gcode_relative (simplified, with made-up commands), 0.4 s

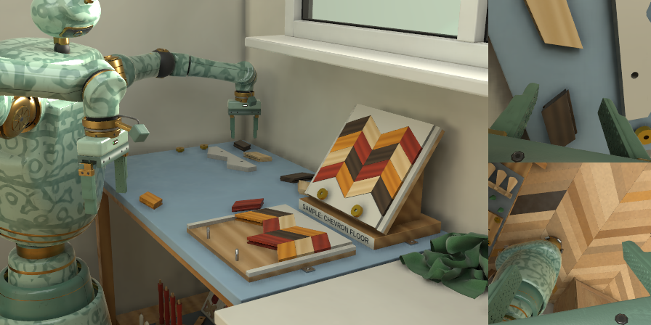R 416 -382 216, 0 0 -100, 0 -100 0, 110. L 367 706 66, -1 -2 -100, -94 -35 1, 66. Base. Camera 983 -1420 628, -27 92 -29, 96 28 0

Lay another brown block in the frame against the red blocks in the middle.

T2 G91 G1 X-15.9 Y48.9 Z-10.5 A0.0 B-0.9 C11.7 S65.7
